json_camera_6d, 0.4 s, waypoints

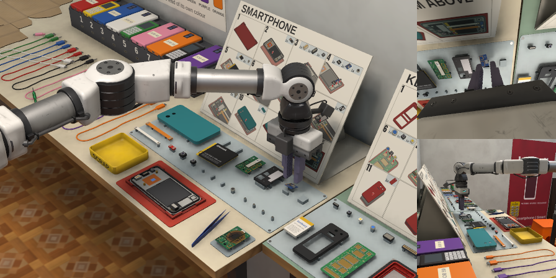R 182 76 1493, 4 83 55, 72 36 -59, 18. Camera 949, -5 -83 -56
{"arm": {"position": [0.182, 0.076, 1.493], "rotation": [0.691, -0.419, 0.589, 0.722, 0.359, -0.591], "gripper": 0.018}}

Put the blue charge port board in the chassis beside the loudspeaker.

{"arm": {"position": [0.183, 0.093, 1.506], "rotation": [0.656, -0.453, 0.603, 0.753, 0.340, -0.563], "gripper": 0.018}}
